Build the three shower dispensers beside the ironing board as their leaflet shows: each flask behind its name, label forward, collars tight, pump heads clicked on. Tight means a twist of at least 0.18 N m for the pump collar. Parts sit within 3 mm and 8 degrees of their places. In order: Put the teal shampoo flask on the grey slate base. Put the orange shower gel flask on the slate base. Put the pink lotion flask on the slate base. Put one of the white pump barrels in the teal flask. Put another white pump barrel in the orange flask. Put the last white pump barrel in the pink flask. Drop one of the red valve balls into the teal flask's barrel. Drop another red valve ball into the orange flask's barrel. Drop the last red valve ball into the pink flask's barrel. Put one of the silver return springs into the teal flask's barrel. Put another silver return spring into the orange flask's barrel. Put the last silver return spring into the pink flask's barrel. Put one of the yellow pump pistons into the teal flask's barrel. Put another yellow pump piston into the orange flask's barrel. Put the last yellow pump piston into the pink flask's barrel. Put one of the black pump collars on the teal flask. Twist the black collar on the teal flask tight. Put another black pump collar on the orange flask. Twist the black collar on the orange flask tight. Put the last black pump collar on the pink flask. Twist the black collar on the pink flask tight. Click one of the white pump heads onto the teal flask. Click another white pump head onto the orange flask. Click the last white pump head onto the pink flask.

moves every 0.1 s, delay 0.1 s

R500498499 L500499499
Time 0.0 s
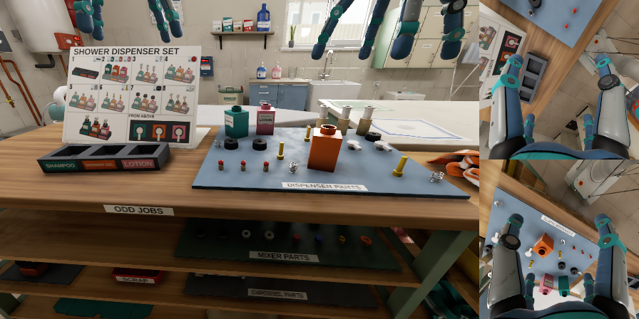C528 R545498319500600500405500531126t500427623i572500623m500572623r428500623e595455267 L462491333500600499595500469126t500573623i573500623m500427623r427500623e396449305 E518528

R500496499e500504501 L500496499
R500489499e499507503 L500488499e501503504
R499481499e497505504 L500480499e502502506
R499475499e496499504 L499476499e502497505
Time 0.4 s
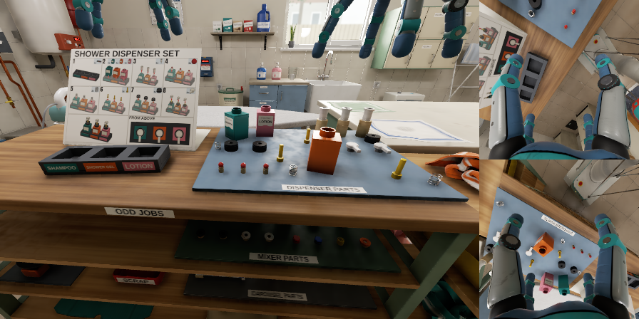C528 R545497319500600500405500530126t500427623i572500623m500572623r428500623e594462268 L462490333500600499595500469126t500573623i573500623m500427623r427500623e396454306 E518528

R500474499e495496503 L499474499e503492504
R500478499e496496502 L500478499e503493504
R500485499e497497502 L500484499e502493503
R500492499e497502501 L500492499e500497502
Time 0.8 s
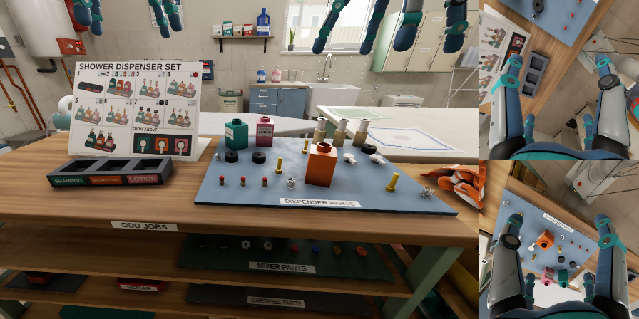C528 R545498319500600500405500531126t500427623i572500623m500572623r428500623e592468269 L462491334500600499595500469126t500573623i573500623m500427623r427500623e397459308 E518528

Re498505501 Le501503502
hold
hold
hold
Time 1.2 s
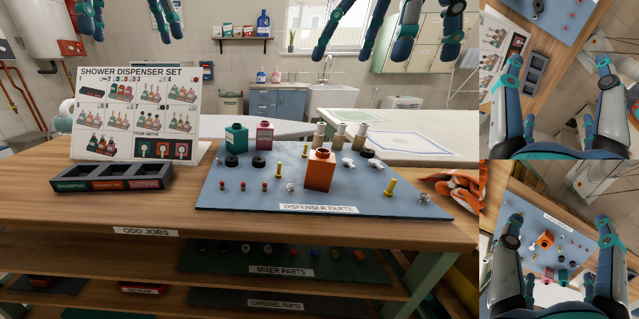C528 R545499319500600500405500530126t500427623i572500623m500572623r428500623e592470269 L462492333500600499595500469126t500573623i573500623m500427623r427500623e398461309 E518528

hold
L499498499 B500500503
B500500508
B500500516
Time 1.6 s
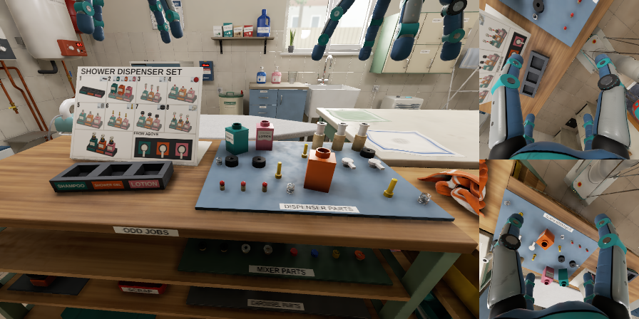C528 R545499319500600500405500530126t500427623i572500623m500572623r428500623e592470269 L462492333500600499595500469126t500573623i573500623m500427623r427500623e397461308 E518528

B500500524
R498498498 B500501530
B500502535
L499499499 B500504541
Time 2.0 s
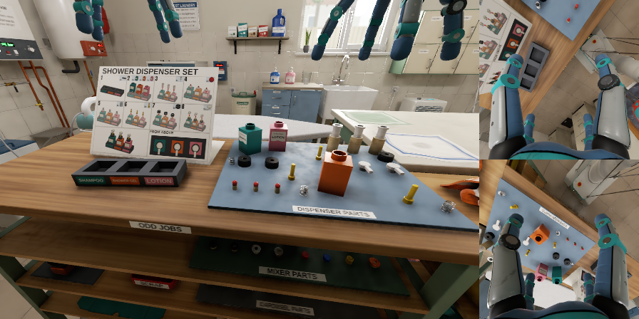C528 R545499319500600500405500530126t500427623i572500623m500572623r428500623e592470270 L462491333500600499595500469126t500573623i573500623m500427623r427500623e398461309 E518528

B500505546
R499499500 B500507551
B500508556
L499499500 B500510560
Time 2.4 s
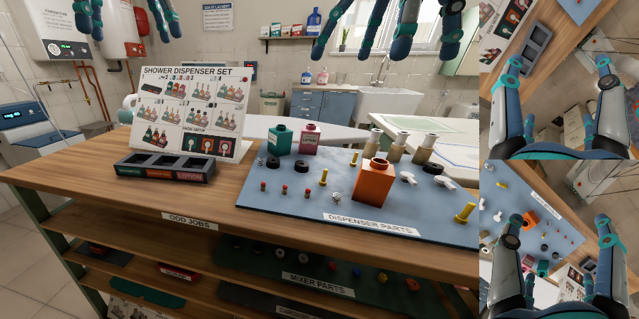C528 R545499319500600500405500530126t500427623i572500623m500572623r428500623e592470268 L461492333500600499595500469126t500573623i573500623m500427623r427500623e399461311 E518528

B500513563
B500515567
R499499500 B500518569
L499498499 B500520571
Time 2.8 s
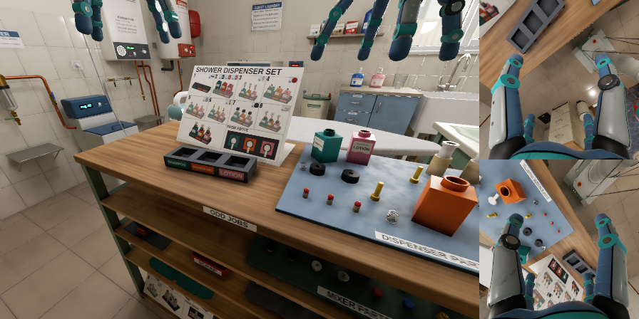C528 R544499319500600500405500530126t500427623i572500623m500572623r428500623e591470270 L461492333500600499595500469126t500573623i573500623m500427623r427500623e397461309 E518528

B500523575
B501525580
R499498499 B502528583
B504531582
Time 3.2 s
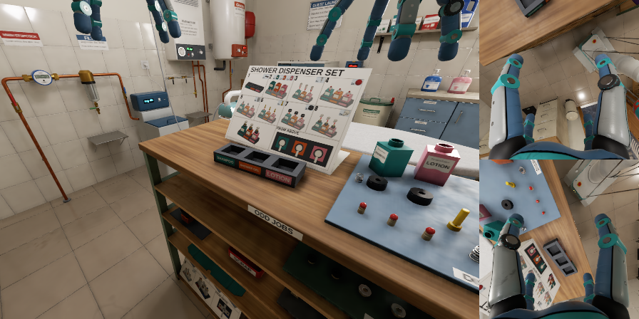C528 R544498319500600500405500530126t500427623i572500623m500572623r428500623e593470266 L461491333500600499595500469126t500573623i573500623m500427623r427500623e400461312 E518528

B506534579
B506537569
B506540562
B505543561
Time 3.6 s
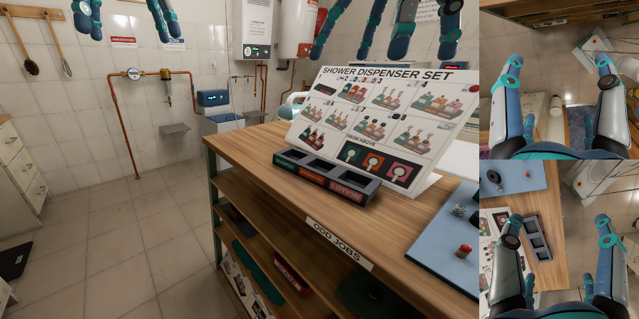C528 R544499319500600500405500531126t500427623i572500623m500572623r428500623e592470267 L461491333500600499595500469126t500573623i573500623m500427623r427500623e400461311 E518528

B505545558
B505548555
B504551554
B503553550
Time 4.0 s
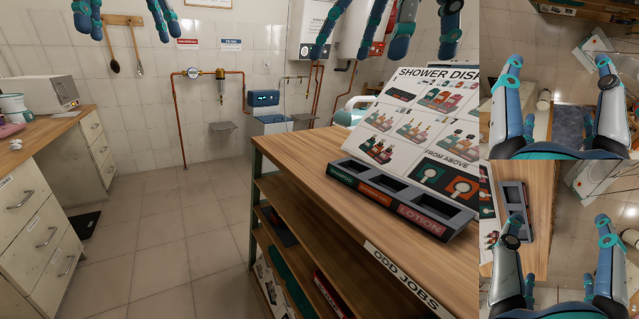C528 R544499319500600500405500530126t500427623i572500623m500572623r428500623e591470270 L461491333500600499595500469126t500573623i573500623m500427623r427500623e397461308 E518528

B503556545
L500499500 B503558541
B502560538
B501562534
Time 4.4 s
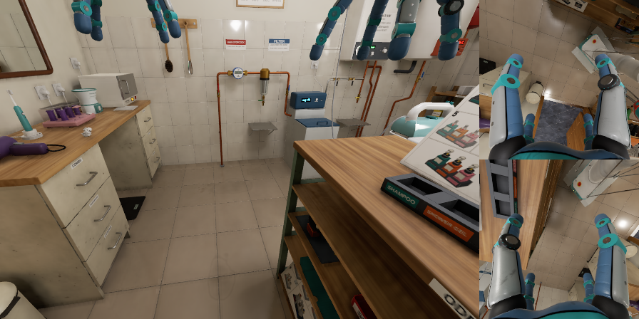C528 R544499319500600500405500530126t500427623i572500623m500572623r428500623e591470270 L461492333500600499595500469126t500573623i573500623m500427623r427500623e397461308 E518528

B501565528
B501567521
B500569516
B499570511
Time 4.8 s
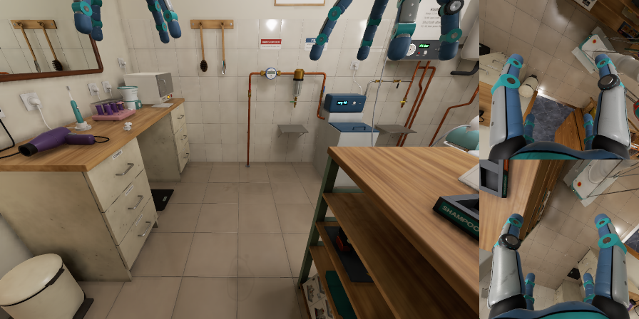C528 R544499319500600500405500530126t500427623i572500623m500572623r428500623e591470270 L461492333500600499595500469126t500573623i573500623m500427623r427500623e397461308 E518528

B499572503
R500498498 L500498498 B498573497
B498574491
hold
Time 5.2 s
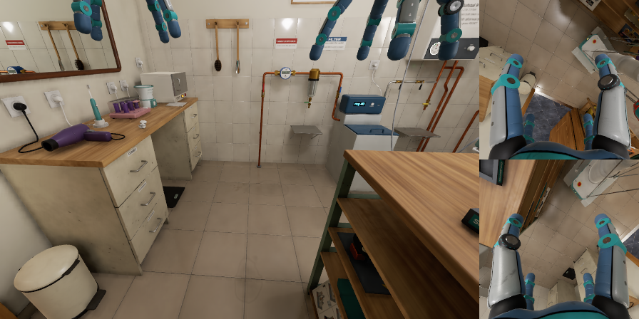C528 R544499319500600500405500530126t500427623i572500623m500572623r428500623e591470269 L461491333500600499595500469126t500573623i573500623m500427623r427500623e397461309 E518528

B499573490
L499499499 B504573477
R500499500 L500499501 B512573452
R503500501 L503500502 B518572428
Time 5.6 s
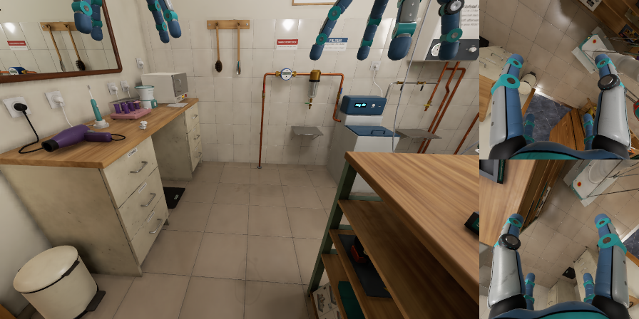C528 R544498319500600500405500530126t500427623i572500623m500572623r428500623e590470270 L461491334500600499595500469126t500573623i573500623m500427623r427500623e396461306 E518528

R504500500 L504499501 B522570413
R502499499 L502499500 B524567405
R500499499500501500500 B524563404
B523560406
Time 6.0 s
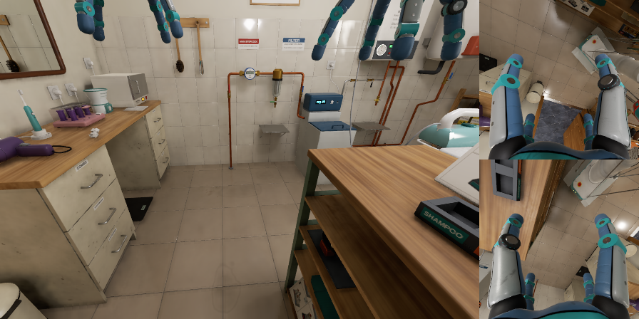C528 R545499319500600500405500531126t500427623i572500623m500572623r428500623e592470270 L462492334500600499595500469126t500573623i573500623m500427623r427500623e398461309 E518528

L501498499 B521557412
B517554423
R499498499 L499498498 B512552437
B506550453
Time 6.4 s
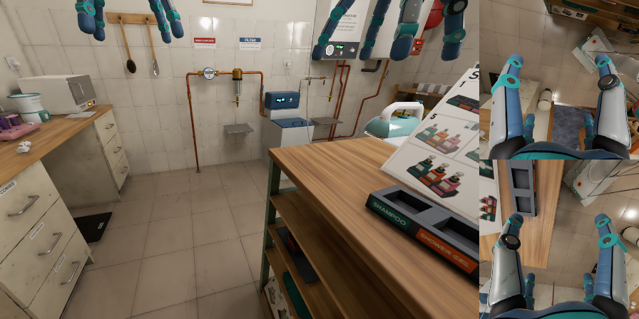C528 R545499319500600500405500531126t500427623i572500623m500572623r428500623e591470269 L462492334500600499595500469126t500573623i573500623m500427623r427500623e398461308 E518528

hold
L500498496
R500499499500499500500
R495498500
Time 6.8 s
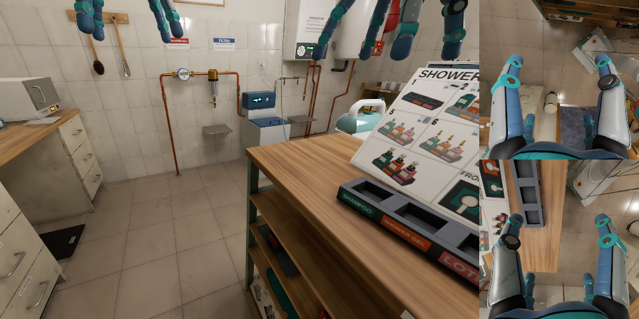C528 R545499319500600500405500530126t500427623i572500623m500572623r428500623e592470269 L461491333500600499595500469126t500573623i573500623m500427623r427500623e398461309 E518528

R496498500
hold
R502499498
hold
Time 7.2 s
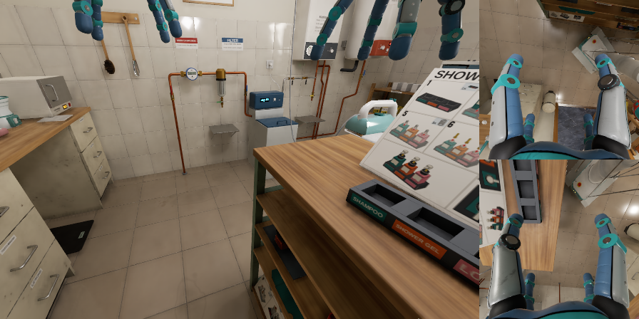C528 R545499319500600500405500531126t500427623i572500623m500572623r428500623e591470270 L461491333500600499595500469126t500573623i573500623m500427623r427500623e397461309 E518528

hold
hold
B500500501 E493500
R499498498 E474501
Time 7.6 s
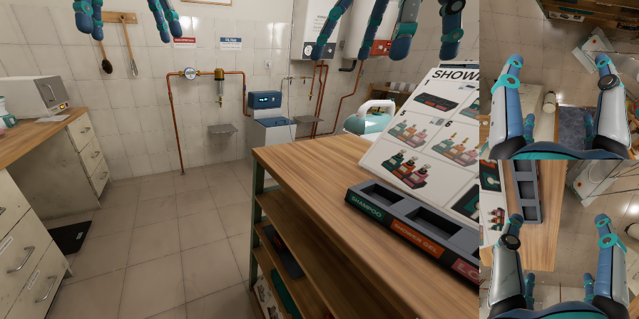C528 R544499319500600500405500530126t500427623i572500623m500572623r428500623e591470270 L461491333500600499595500469126t500573623i573500623m500427623r427500623e397461308 E518528

R497498500 L497499499 E445502
R498499500 L497499498 E412504
E383505
E362506
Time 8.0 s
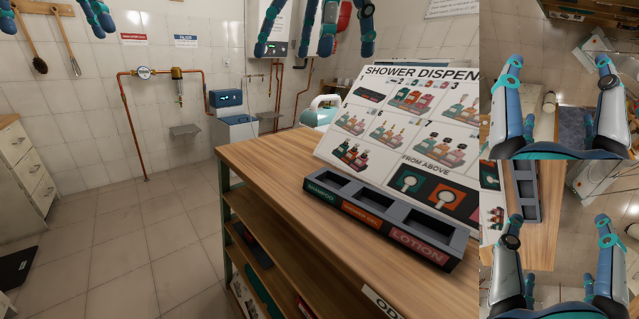C529 R505498328500600500400500491126t500427623i572500623m500572623r428500623e567470301 L423491309500600499600500508126t500573623i573500623m500427623r427500623e373460262 E495529

R501499500 L501499500 E350507
E348507
E356506
L501498499 E375505
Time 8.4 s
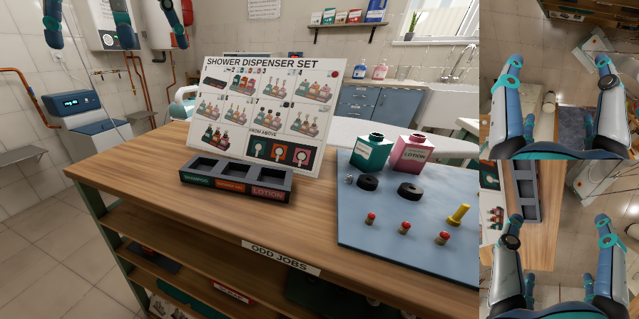C530 R449498315500600500421500439126t500427623i572500623m500572623r428500623e516469325 L390491254501600499580500561126t500573623i573500623m500427623r427500623e374460187 E463530

R502498499 L501498500 E402504
E436503
hold
hold
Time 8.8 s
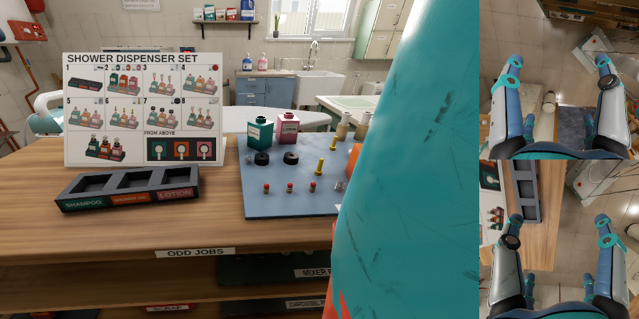C531 R422497292500600500446500416126t500427623i572500623m500572623r428500623e481469325 L387490215501600500554500584126t500573623i573500623m500427623r427500623e395459147 E443531

hold
hold
hold
L501499500
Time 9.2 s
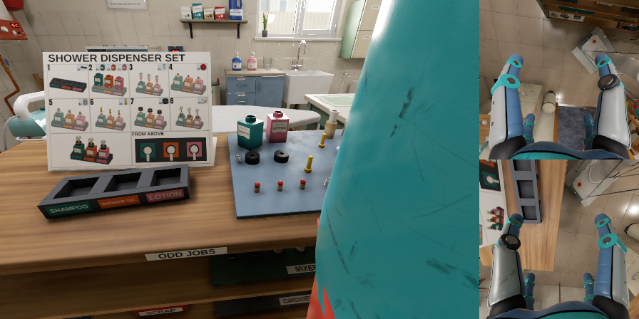C531 R421497291500600500448500415126t500427623i572500623m500572623r428500623e480469324 L387490213501600500553500585126t500573623i573500623m500427623r427500623e396459145 E442531

Rt500501500i499500500m500499500r501500500
R503490501t500509500i491500500m500491500r509500500e502491502
R507477503500501500500t500512500i488500500m500488500r512500500e506477506
R519474511500506500500t500511500i489500500m500489500r511500500e518468519
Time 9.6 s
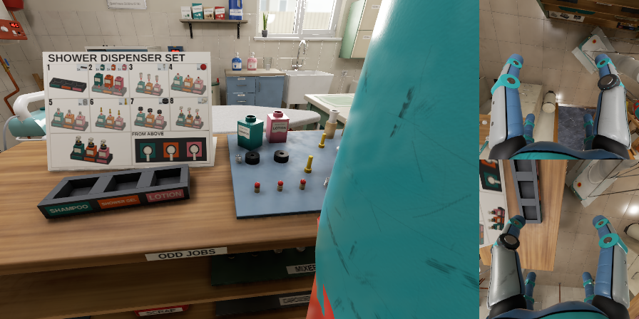C531 R422493291500600500447500415115t500435624i564500624m500564624r436500624e481464325 L387490213501600500553500585126t500573623i573500623m500427623r427500623e396459145 E442531

R536482522500513500500t500508499i490500499m500490499r510500499e535467535
R548494532500519501500t500506500i489500500m500489500r511500500e549472544
R554505536500523500500t500505500i489500500m500489500r511500500e554485543
R555510537500526499500t500505500i489500500m500489500r511500500e556497539
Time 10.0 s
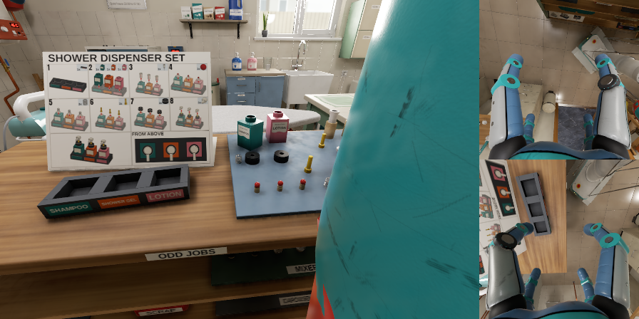C531 R440490304500600500427500432094t500445623i552500623m500552623r448500623e500453342 L387490213501600500553500585126t500573623i573500623m500427623r427500623e396459145 E442531

R553511538499528500500t500507500i496500500m500496500r504500500e558504534
R551509541500530500500t500508500i496500500m500495500r504500500e561503528
R551508544500531499500t500505500i499500500m500499500r501500500e562501521
R549507545500531499500t500504500i487500499m500487499r513500499e564499515
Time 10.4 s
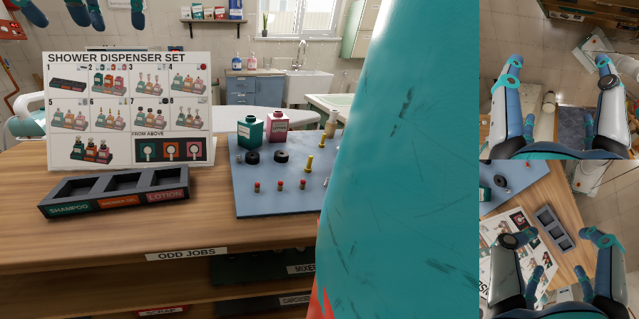C531 R463495322500600500405500470079t500453623i546500623m500545623r454500623e526454355 L387490213501600500553500585126t500573623i573500623m500427623r427500623e396459145 E442531

R547507546500532500500t500500499i498500500m500498500r502500500
R546507548500532500500t500506499i493500499m500493499r507500499
R544505549500531500500t500502500i504500500m500504500r496500500
R542504551500531500500
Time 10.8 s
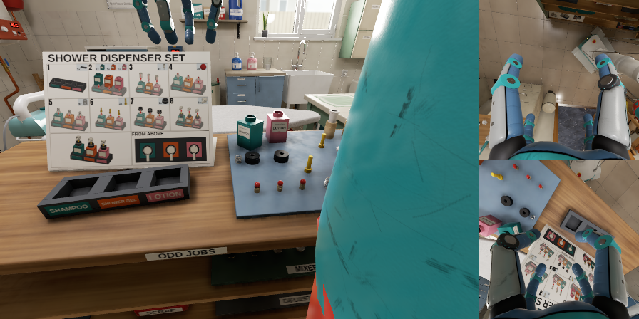C531 R485498346499600500403499523070t500457623i541500623m500540623r459500623e553453356 L387490213501600500553500585126t500573623i573500623m500427623r427500623e396459145 E442531

R540503552500530500500
R538502554500528499500
R536500555500526499500
R534505554500523500500
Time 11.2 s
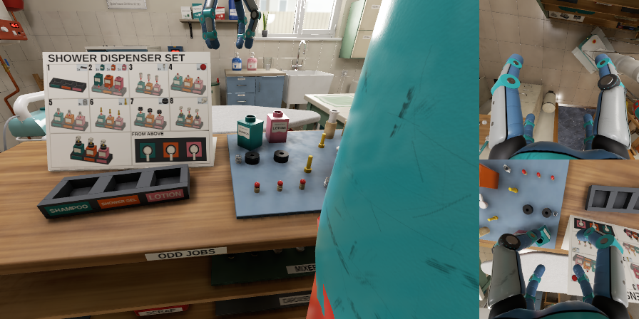C531 R499500367500600499418500557074t500456623i543500623m500543623r457500623e570451352 L387490213501600500553500585126t500573623i573500623m500427623r427500623e396459145 E442531

R531515551501520500500
R523533538501514500500
R512551521
R504560508
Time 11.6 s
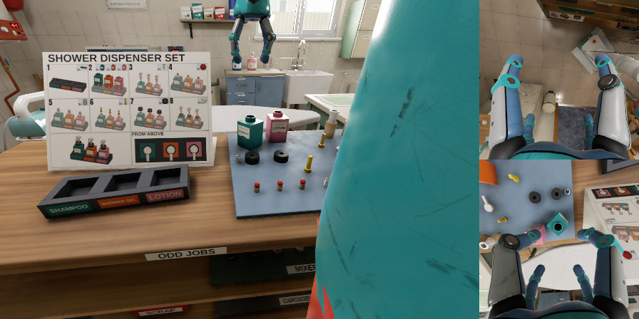C531 R509517384500600500431500573074t500456623i543500623m500543623r457500623e573453351 L387490213501600500553500585126t500573623i573500623m500427623r427500623e396459145 E442531

R500559501
R500550499
R501538499
R501521499
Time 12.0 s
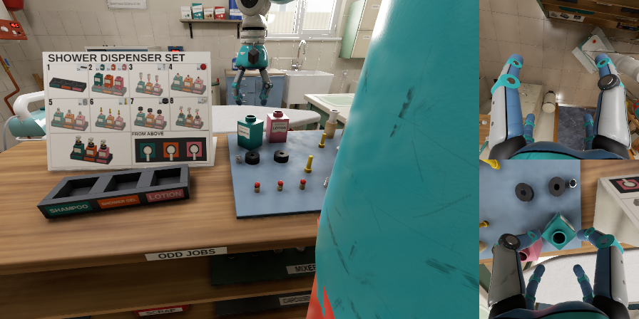C531 R509536383500600500431500573074t500456623i543500623m500543623r457500623e571459354 L387490213501600500553500585126t500573623i573500623m500427623r427500623e396459145 E442531

R501507499
R500500499
hold
hold
hold
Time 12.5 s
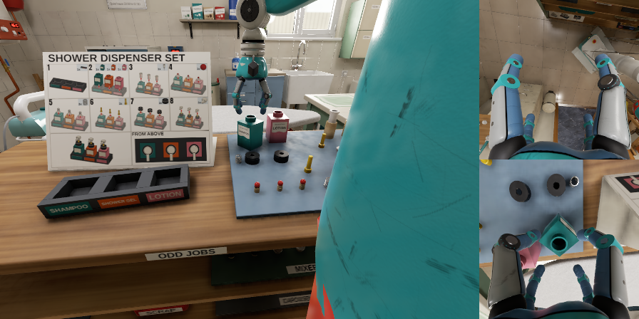C531 R509538383500600500431500573074t500456623i543500623m500543623r457500623e571460354 L387490213501600500553500585126t500573623i573500623m500427623r427500623e396459145 E442531

hold
R501497499
hold
hold
R501500499
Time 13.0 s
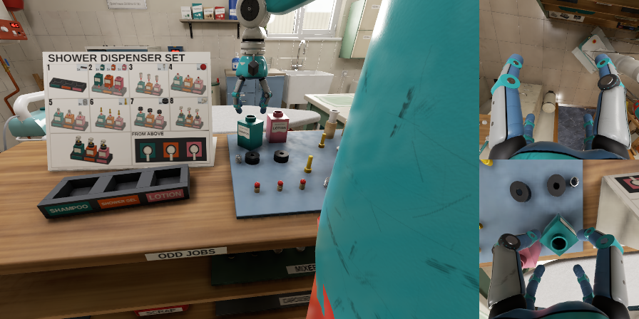C531 R509538383500600500431500573074t500456623i543500623m500543623r457500623e571460354 L387490213501600500553500585126t500573623i573500623m500427623r427500623e396459145 E442531

R501507499
R501515498
R500519498
R500520499500499500500e494507503
